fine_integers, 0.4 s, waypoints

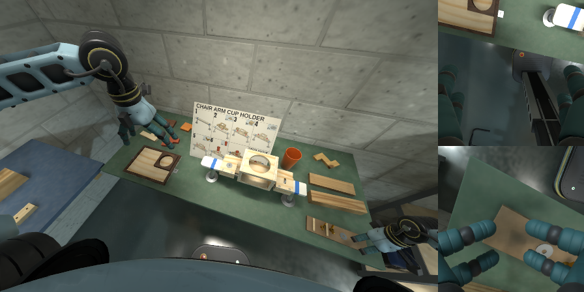R 235 -537 28, -9 -2 -100, -25 97 1, 26, tips 19 -21 109, 19 21 109, -19 21 109, -19 -20 109. L 388 237 373, 0 0 -100, 0 -100 0, 112, tips 19 66 131, 19 -66 131, -19 -66 131, -19 66 131. Base. Camera 127 7 697, 62 7 -78, 11 -99 0
23538,-53654,2802,3906,-30297,92,2587,1851,-2108,10908,1857,2100,10921,-1857,2082,10899,-1857,-2047,10880,38790,23743,37265,-31414,-17,34,11170,1857,6611,13104,1857,-6605,13106,-1857,-6606,13105,-1857,6613,13102,0,0,0

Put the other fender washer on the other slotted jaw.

24205,-48828,2949,3910,-30300,84,2592,1852,-2112,10904,1857,2050,10921,-1857,2064,10916,-1857,-1997,10803,38786,23807,37254,-31428,-17,39,11170,1857,6611,13104,1857,-6605,13106,-1857,-6606,13105,-1857,6614,13101,-1,0,-1
